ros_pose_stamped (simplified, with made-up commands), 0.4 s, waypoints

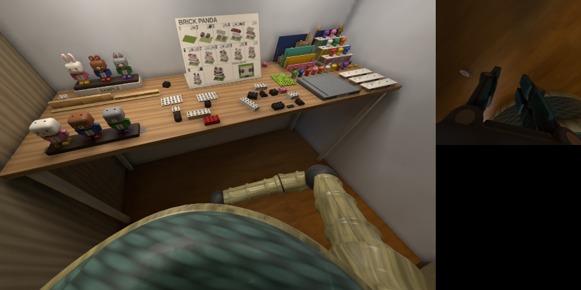R 396 85 146, 0 -1 -100, -46 -89 1, 40. Base. Head 15 50. Camera 125 20 1159, 62 17 -77, 26 -97 0
pose: {position: {x: 0.3956, y: 0.0846, z: 0.1456}, orientation: {x: 0.971, y: -0.239, z: 0.001, w: 0.005}}
gripper: {position: 0.0395}
base: {forward: 0.0000, left: 0.0000, turn_left: 0.000}
head: {pan: 0.263, tilt: 0.872}

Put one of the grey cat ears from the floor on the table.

pose: {position: {x: 0.3687, y: 0.1548, z: 0.1072}, orientation: {x: 0.972, y: -0.237, z: 0.005, w: 0.003}}
base: {forward: -0.0001, left: 0.0000, turn_left: 0.000}
head: {pan: 0.264, tilt: 0.872}
